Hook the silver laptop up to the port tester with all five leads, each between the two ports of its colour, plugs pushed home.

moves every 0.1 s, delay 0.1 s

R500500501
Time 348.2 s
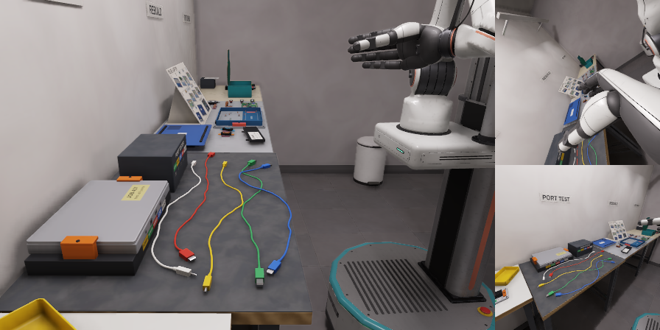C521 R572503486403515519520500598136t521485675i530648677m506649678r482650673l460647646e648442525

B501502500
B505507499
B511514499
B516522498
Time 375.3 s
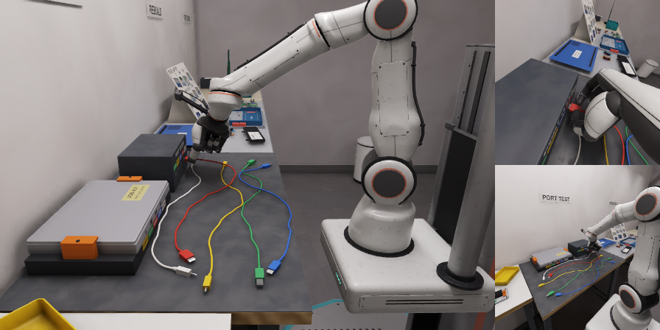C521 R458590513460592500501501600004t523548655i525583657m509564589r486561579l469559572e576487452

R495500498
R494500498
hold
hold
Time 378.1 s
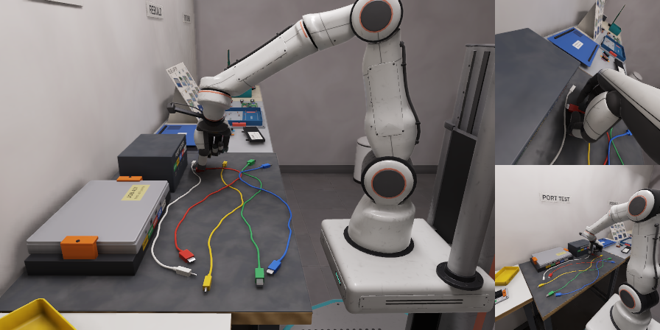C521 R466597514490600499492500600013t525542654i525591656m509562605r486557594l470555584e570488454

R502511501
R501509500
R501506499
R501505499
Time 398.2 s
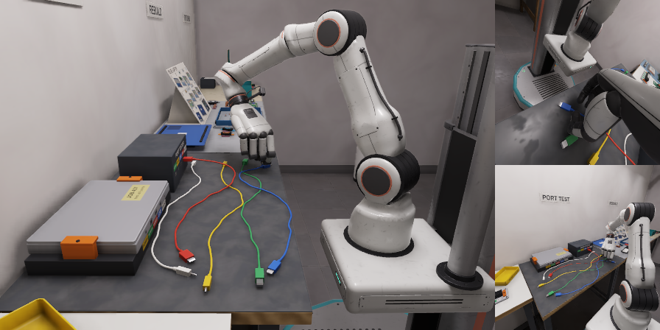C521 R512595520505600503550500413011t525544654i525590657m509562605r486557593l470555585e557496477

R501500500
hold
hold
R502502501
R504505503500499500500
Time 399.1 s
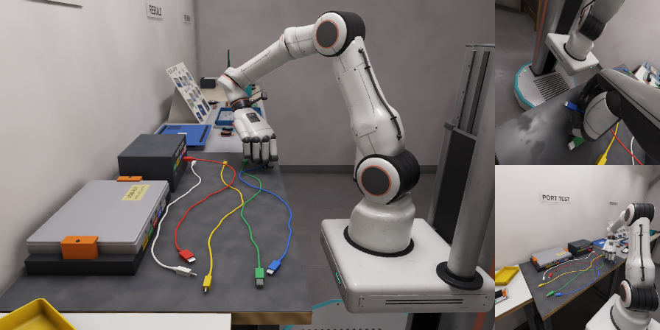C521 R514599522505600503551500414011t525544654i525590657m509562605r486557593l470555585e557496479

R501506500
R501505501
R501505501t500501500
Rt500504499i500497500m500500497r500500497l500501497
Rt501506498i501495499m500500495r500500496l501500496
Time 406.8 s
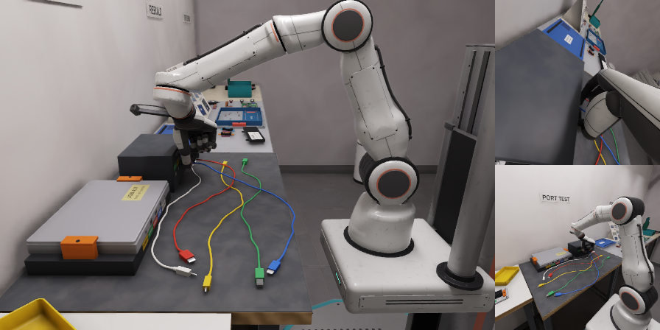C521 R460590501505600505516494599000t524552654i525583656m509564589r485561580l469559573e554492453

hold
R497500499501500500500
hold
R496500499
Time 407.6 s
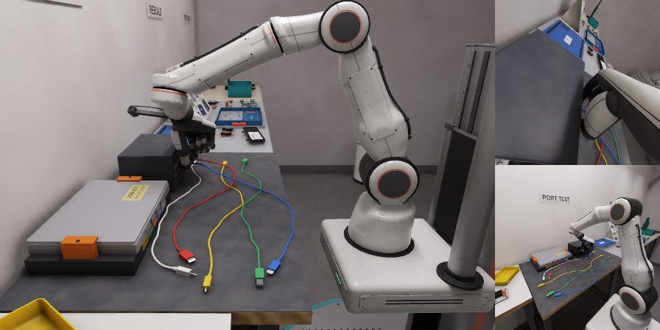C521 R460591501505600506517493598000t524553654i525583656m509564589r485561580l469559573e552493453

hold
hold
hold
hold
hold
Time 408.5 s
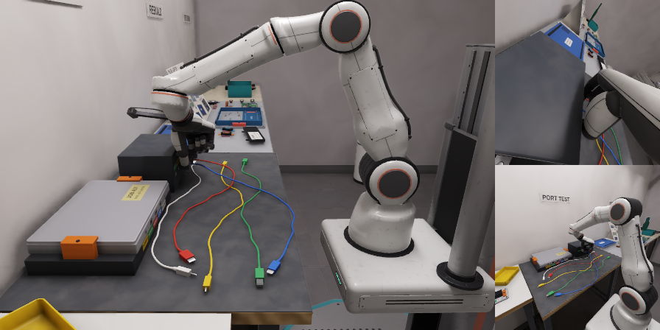C521 R459591501504599509515490598000t524553654i525584657m509564589r485561580l469559573e552493452

R495500499502497500500
hold
hold
R494500500501499500500
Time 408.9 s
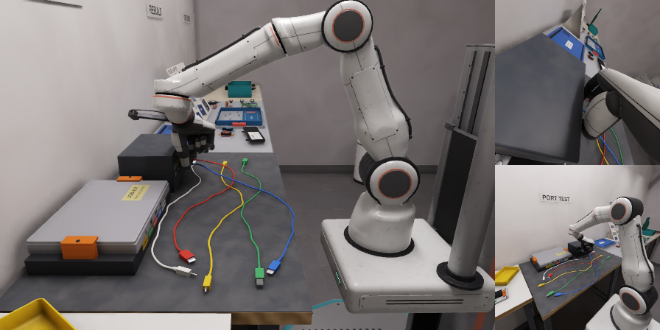C521 R459591501503599511513488598000t524553654i525584657m509564589r485561580l469559573e553492452

R493500500502498500500
R492500499503498500500
R492500499
hold
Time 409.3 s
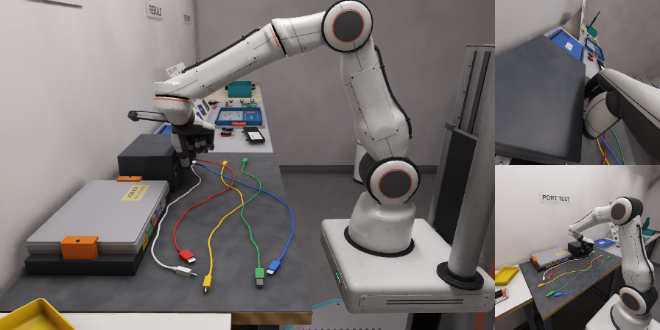C521 R458591501502599514513486598000t523553654i525584657m509564589r485561580l469559573e553492452

R493500499501498500500
hold
hold
R497499499500499500500t504516492i504482491
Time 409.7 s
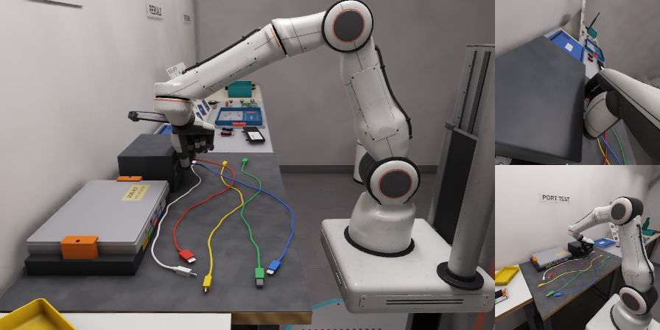C521 R458591501501599514512486598000t523553654i525584657m509564589r485561580l469559573e553492452

R500499500500500500500t501506497i501493497
R500499500t500499500i499500500
R500499499t499499500i499501500
R502497499t500498500i500502500
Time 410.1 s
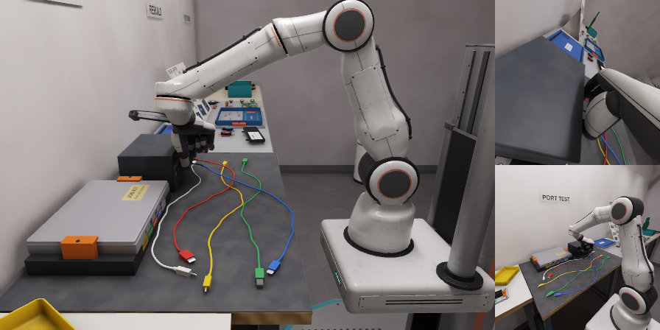C521 R458591501501599514513486598001t523552654i525586658m509564589r485561580l469559573e554492452

R505493501501500500500t500497500
R511489503501506501500t500496500i500502499
R516487506502513503500t500496500m500499504r500499502l500499502
R518488508503520505500t501497500i500500499m500499508r500499505l501498505
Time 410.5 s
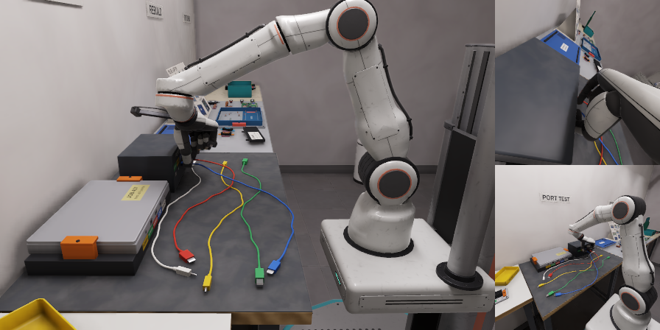C521 R461588502501599515519485597005t523549654i525588657m509564589r485561580l469559573e556491451

R519492509504527506500i500499500m500499508r500498505l500498504
R517496510505530506500m500500509r500498509l501498507
R516499511505530506500t501499501m500500503l500500505
R515501511504530506500m500500503r500499507
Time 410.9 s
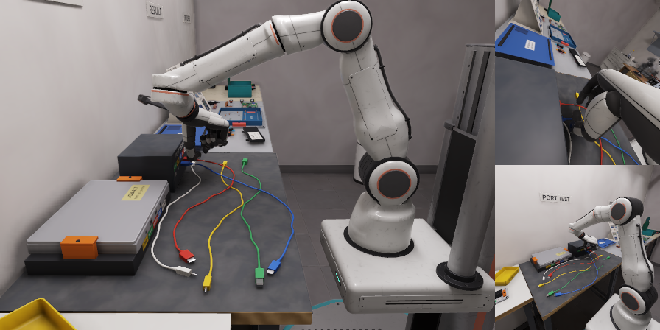C521 R468584507498598522556483581007t523547654i525588657m509562600r486558588l469556580e553492452

R515502512504530507500m500500503r500500503l501500502
R514503512504529507500r500500502l501499503
R514505512505530506500m500500503r500500501
R513506512505530506500m500500502
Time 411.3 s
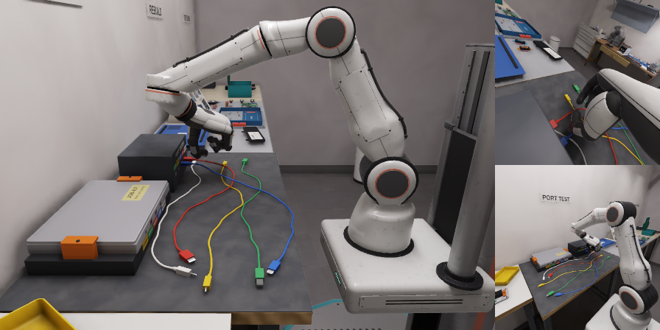C521 R475585512498596529587487548008t524546655i525588657m509562603r486557593l469556584e547495456

R513507512504530507500
R513508513504530507500
R512510513504528506500
R510513513503523505500
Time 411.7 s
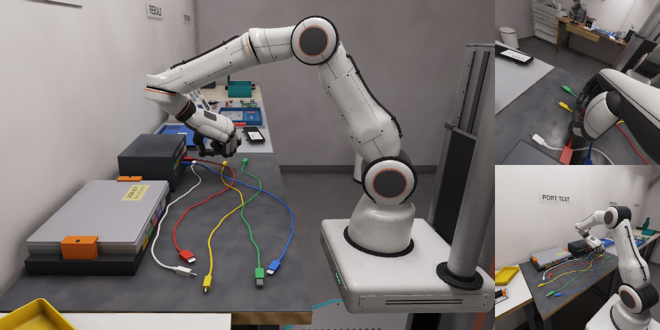C521 R480589518503593535600495504007t524546655i525588657m509562605r486557594l469556584e541500461

R509514512502517504500
R506512508501509503500
R503507504
R502502501500500500500
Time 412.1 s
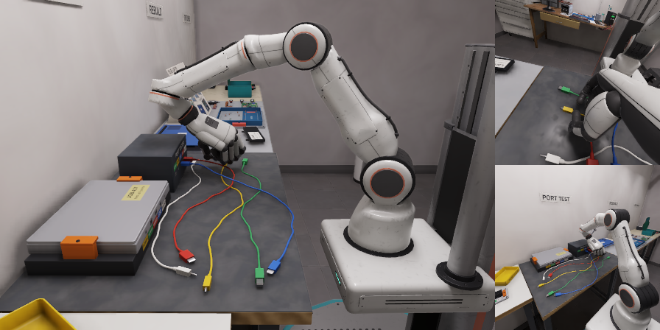C521 R483594522506593537599500483007t524546655i525588657m509562605r486557594l469556584e538503467

hold
hold
R501502502
R501506506
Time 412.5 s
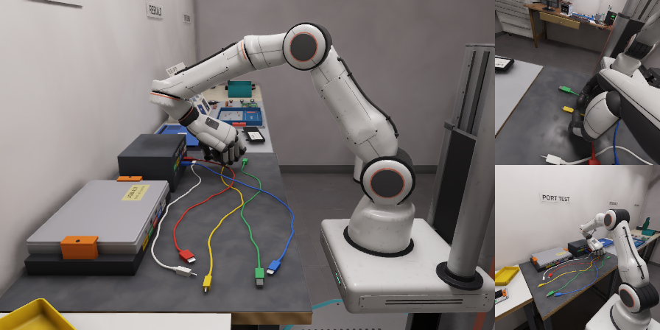C521 R483595522506593537599500483007t524546655i525588657m509562605r486557594l469556584e537503467

R501509509500501500500
R500511509
R500511506500501501500
R501509503
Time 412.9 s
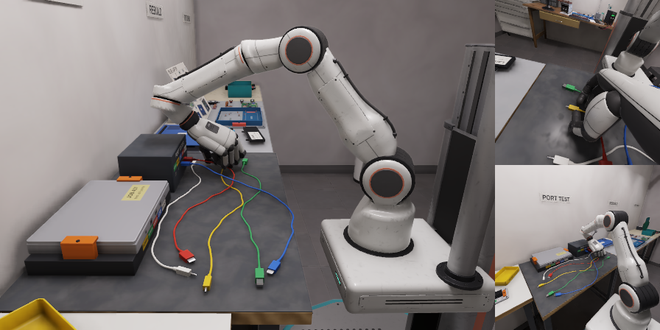C521 R483599526507593537598500482007t524546655i525588657m509562605r486557594l469556584e536505469

R502506501
R501505500
R501505501
hold
hold
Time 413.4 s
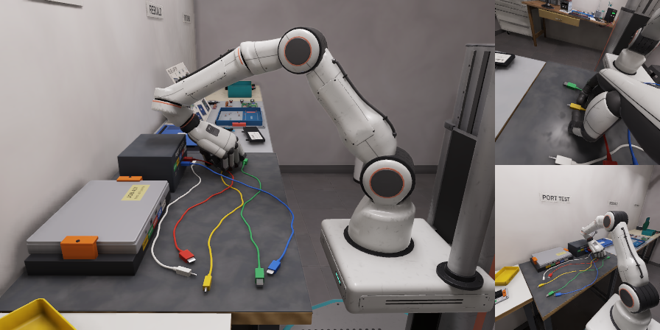C521 R483601526506593537598501481008t524546654i525588656m509562605r486557594l469556584e535505469

Rt500504499i500496499m500500499r500500499l501500499
Rt501508497i501492497m500500495r500500496l501501496
Rt501513495i502488495
Rt501511496i502490496m500500495r500500496l501501496
Rt500509498i501492498m500500496r500500496l501501497
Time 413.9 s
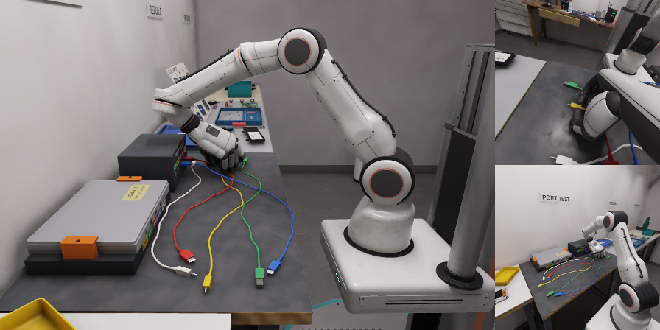C521 R483602527506593537598501481000t526552651i526581653m509562600r486557590l470557581e535505470

Rm500500496r500501496l501501497
Rt500509497i501491497m500500496r500501496l500501497
Rt501510496i502490496m500500496r500501496l500501497
R503500499t501511496m500500496r500501496l500501497
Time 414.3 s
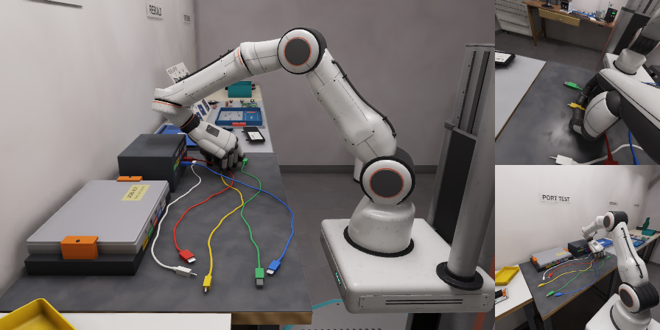C521 R483601526506593537598501481000t525553652i526581654m509562595r486558585l470558577e535505470

R505495499m500500496r500501496l500501497
R509488497501498500500
R513481494501493500500t500508497i501492497m500501497r499501497l500501498
R513479490501486499500t499504499i500495499m500502498r499502498
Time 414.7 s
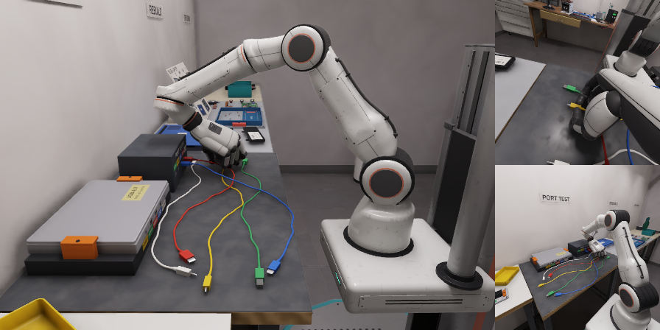C521 R485598526505592538599501484000t525553653i526581655m509562590r486559581l469559573e537504469

R509482489502479497500t500506498i501494498l500500499
R504486487504474496500t500507497i501493496r500502499
R502488486504472496500t501509496i502492495
R500490486503471496500t501510496i502490495
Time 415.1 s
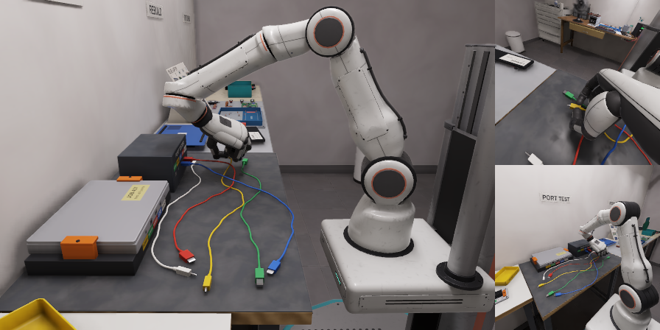C521 R488591521495591541598497518000t525553654i526581656m509564588r486561579l468560572e549495460

R497491487503472496500t501511495
R496492487504472497500t501512495i502489494
R495493486504472497500i502488494
R494494486503472496500
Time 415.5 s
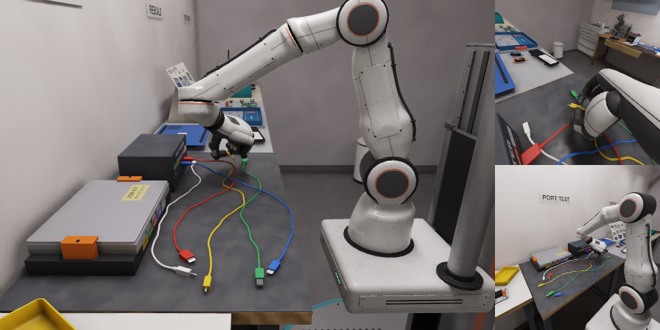C521 R486588516482589541582490557000t525553654i526581656m509564588r486561579l468560572e562489453

R492495486503472496500
R491496486503472497500
R490496485503472497500
R488496484503472497500
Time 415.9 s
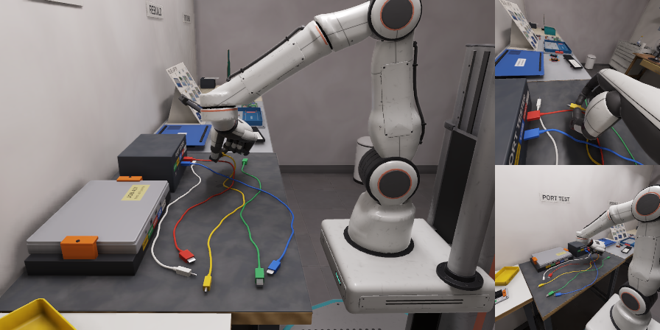C521 R481586509471589535550483585000t524553654i526581656m509564588r486561579l468560572e576487450

R486497483503472497500
R480500478502476498500
R472504472501483499500
R470508473500491500500
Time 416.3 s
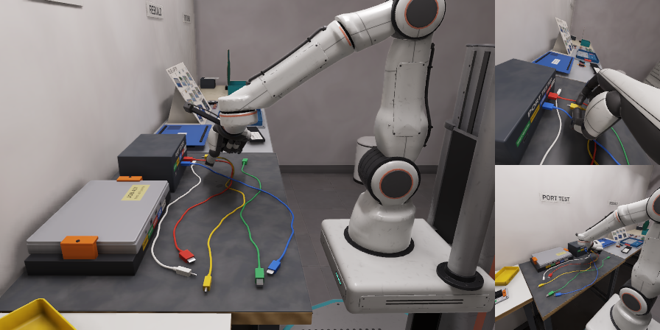C521 R473586500463589526514478596000t524553654i526581656m509564588r486561579l468560572e586486449

R475511481500497500500
R484511490
R491508496
R497504500
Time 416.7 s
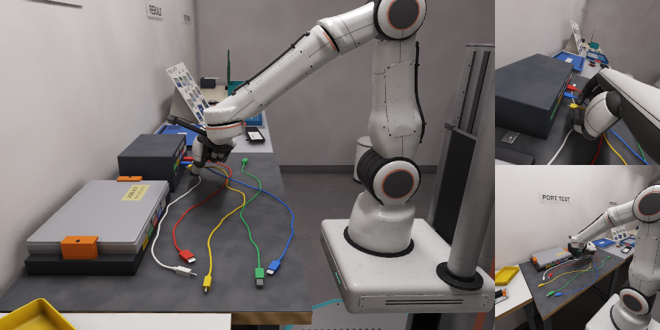C521 R464590492463590525509477597000t524553654i526581656m509564588r486561579l468560572e577486448

Rt501508497i501491496
Rt501505498i501495497
hold
hold
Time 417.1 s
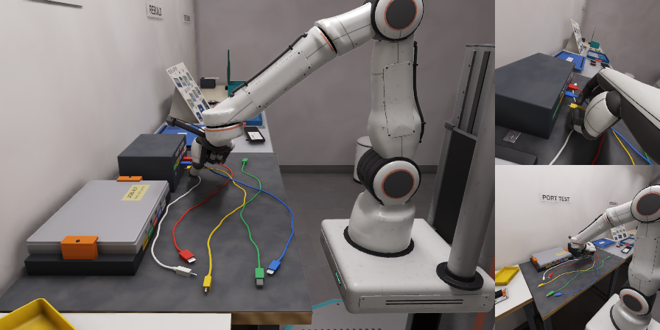C521 R463591492462589524509477597000t524553654i526581656m509564588r486561579l468560572e575487448

Ri501494498
hold
R500500500t501508496i501492496m500500501r500500501
R498499500t502510496i502490495
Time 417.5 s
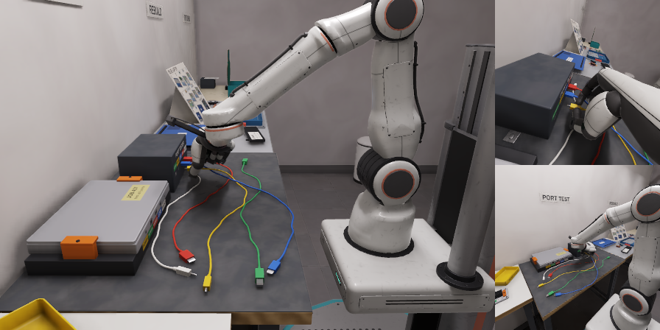C521 R463591492462589524509477597000t525553654i526581657m509564588r486561579l468560572e576487448

R496499500500501500500
R496499500r499500500
R496499500500501500500
R497499500
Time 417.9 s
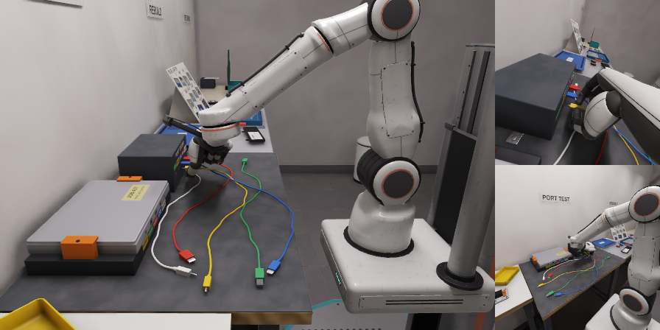C521 R461591492463589525510477597000t525554654i526581657m509564589r485561580l468560572e574487448

R496499500
R495499501
R495500501
R496500500
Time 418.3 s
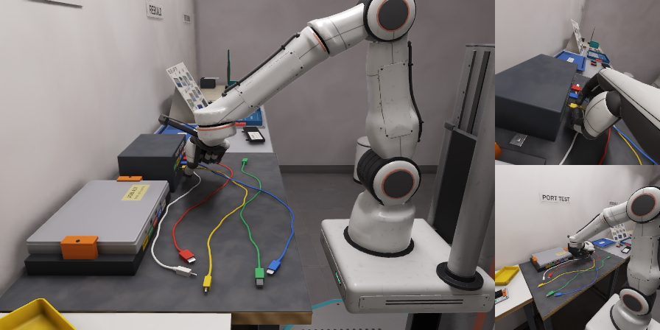C521 R460591492463589525511477597000t525554654i526581657m509564589r485561580l468560572e572487448

hold
R498499500t502512494i502487493
R497499500t502514493i502485492
Rt503517492i503483491
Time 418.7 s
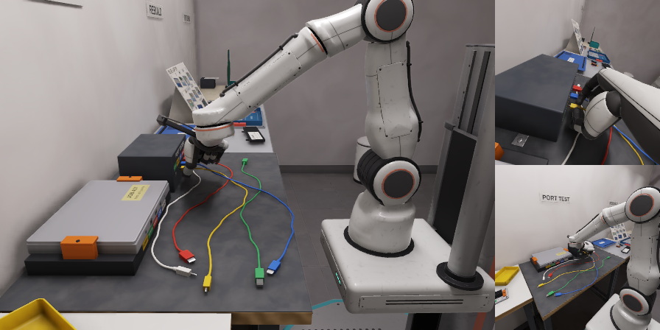C521 R458591492463590525511477597000t524554654i526581657m509564589r485561580l468560572e571487448

Rt504519490i504481489
R497500500t504521489i504479487
R496500500t504522488i504478486
R496499500
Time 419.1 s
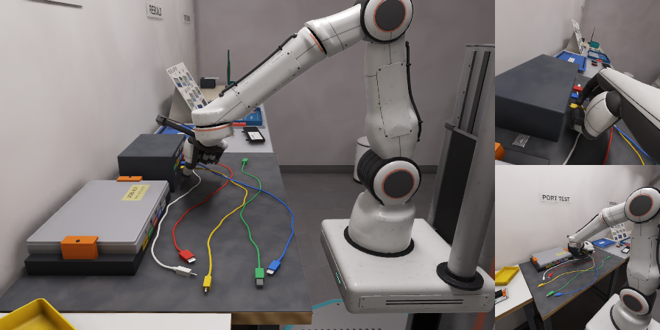C521 R458591492463589525511478597000t523554654i526582657m509564589r485561580l468560572e570487448

R495499499500500500500r500500499
R495500499
R494500499
R493500499
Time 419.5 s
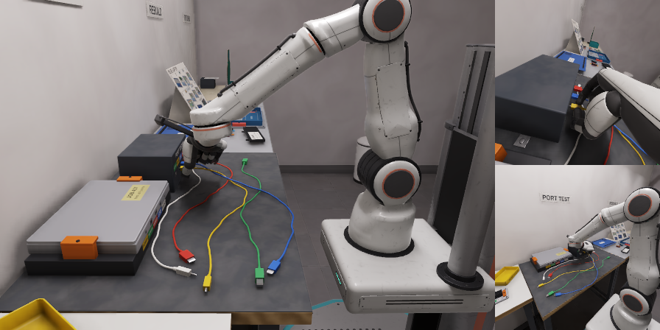C521 R457591492463589525511478597000t523554654i526582657m509564589r485561579l468560572e569488448

R493500498
R493499498
R491499498
R492500499
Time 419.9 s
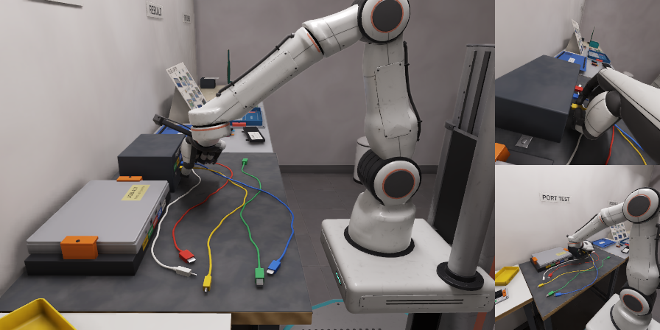C521 R457591492463589525512478597000t521555653i526582657m509564589r485561579l468560572e569488448

R492501499
Rt508521489
Rt506520489
hold
hold
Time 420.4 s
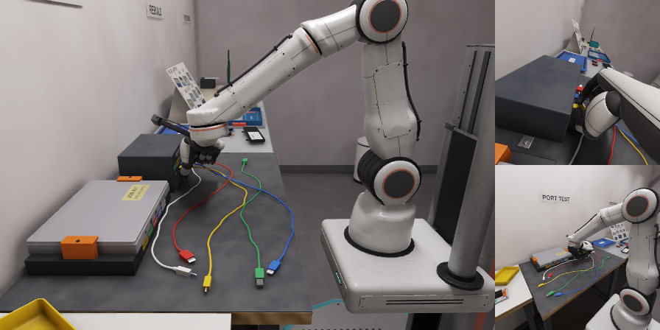C521 R456591492463589525512478597000t521555653i526582657m509564589r485561579l468560572e568488448

R493500498
R492500498
R490500498
R489500498
R490500498
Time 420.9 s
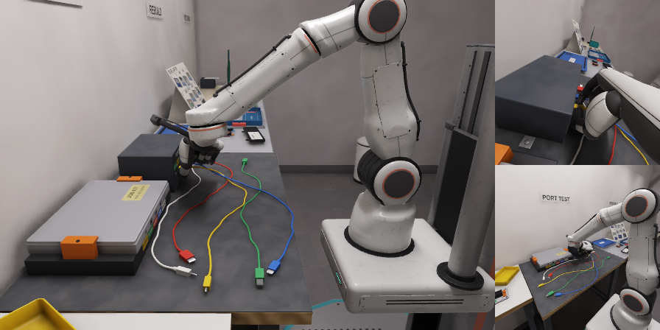C521 R455591492463589525512478597000t521555653i526582657m509564589r485561579l468560572e567488448

R490500498
hold
R491499498
hold
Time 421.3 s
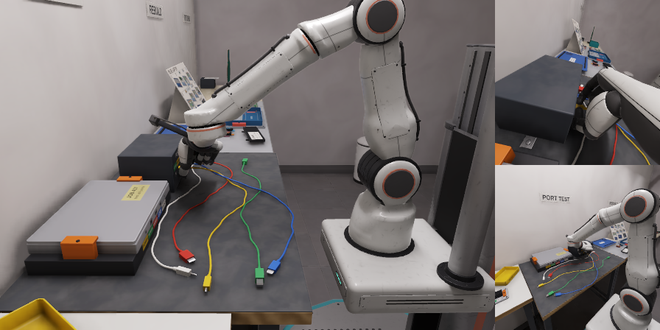C521 R455591492463589525512478597000t520556652i526582657m509564589r485561579l468560572e566488448

hold
R496499499500499500500t504510496i503488494
R500499500500500500500t500500501i500499500
R500499500t500499500i500501500
Rt500498500i499502500
R501498500t500498499
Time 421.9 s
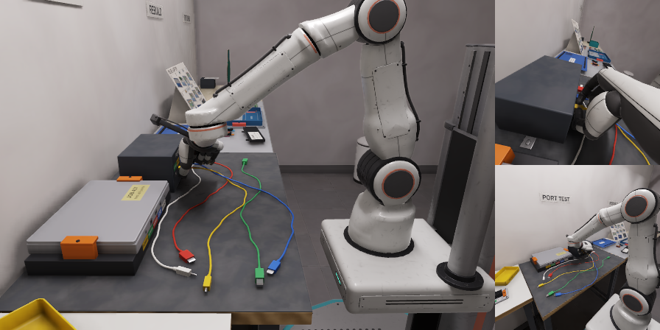C521 R455591492462589525513478597000t520554653i526583657m509564589r485561579l468560572e567488448

R505495501t500497499i499502499
R513490504500504500500t502493500i499506499m500499506r500498505l501498505
R519487509499509501500t503493502i499505500m500499508l501498504
R524488513499517503500t504494502m500500508r501496506l501497508
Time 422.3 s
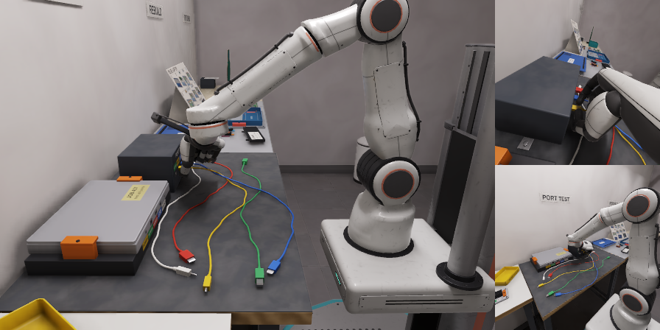C521 R457589492463589526514478596003t520550652i525587656m509564591r485560580l468559573e569488448

R526492516498524503500m499500508r500498507l501499505
R525495517498528503500m499499507r500500506l501500505
R524497518498529503500m500498505r500500506l501500502
R524499518498529503500m500500503r500500503l500500502
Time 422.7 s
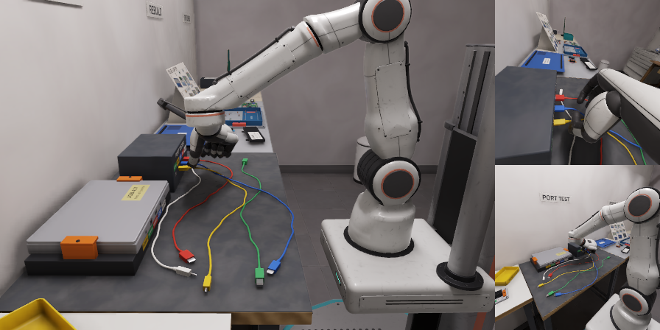C521 R468585499468588534545482587010t524544654i524590657m509562602r486557589l469557581e569488448

R525500519498530504500m500500502r500500503l500500502
R524502519498530503500l500500502
R523503520498529503500
R523503520498529503500l501499501
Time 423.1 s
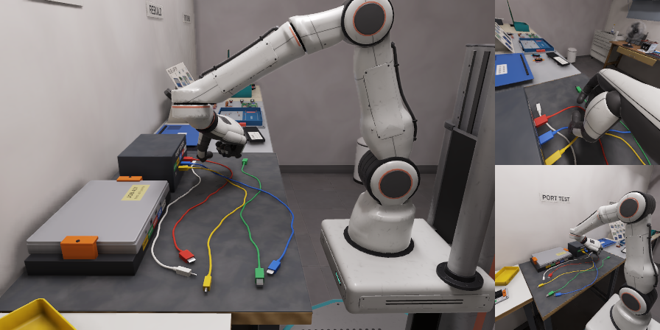C521 R477585507478588542575488565010t524544654i524590657m509562605r486557593l469556583e561489451

R523504520498529503500
R521506521498529503500
R521507520498528504500
R521509520498528504500
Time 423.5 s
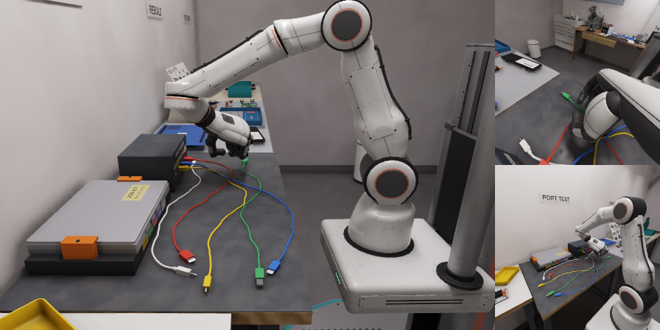C521 R489587516495589545597495522010t524544654i524590657m509561605r486557594l470556584e554492456

R520510520498527503500
R516512518498520502500
R512512514499513502500
R507509509500506501500
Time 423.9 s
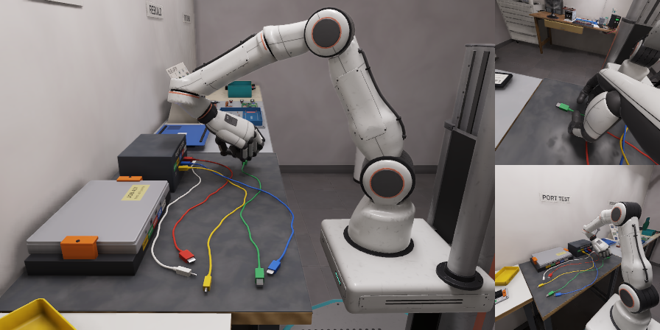C521 R497591525507590542599500484010t524544654i524590657m509561605r486557594l470556584e548496464

R504505505
R502502501
hold
hold
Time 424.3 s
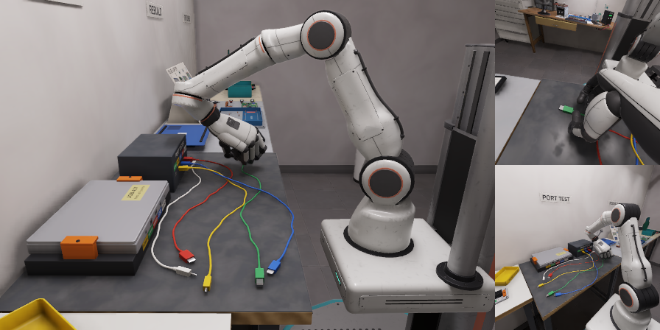C521 R499594527509591541598500479010t524544654i524590657m509561605r486557594l470556584e547497466

hold
hold
R501502502500501500500
R501505505500502500500
R501509508500503500500
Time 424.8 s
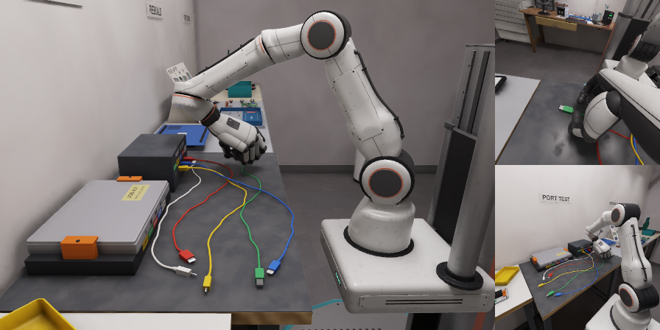C521 R499595528509591542598500478010t524544654i524590657m509561605r486557594l470556584e547497466

R500510509500503500500
R501510507499502500500
R501508503
R501506501
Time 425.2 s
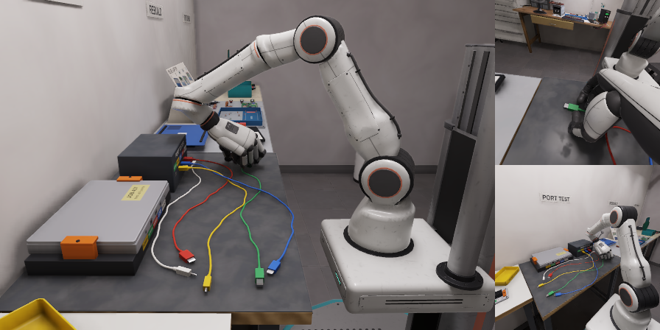C521 R499599531511591540597500474010t524544654i524590657m509561605r486557594l470556584e544499469

R501504500
Ri500499500
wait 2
Rt500504500i500495500
hold
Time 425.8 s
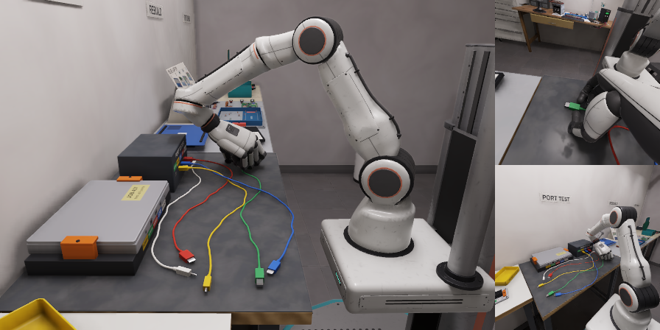C521 R500601531511591540597500474010t524544654i525590656m509561605r486557594l470556584e544500470

R500502500
Rt500503500i501496500
Ri501496501
Ri501496501
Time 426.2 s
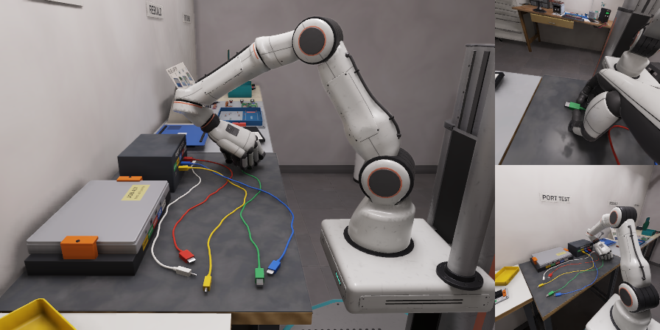C521 R499601531511591540597500474004t525548654i526585656m509561605r486557594l470556584e543500470

Rt500503500i500495500
Rt500501499i500498499
Rt500506497i500494496m500500497r500500496l500500497
Rt501511495i502490494m500500495l501500496
Rt501512495i502489494r500500496l501501496
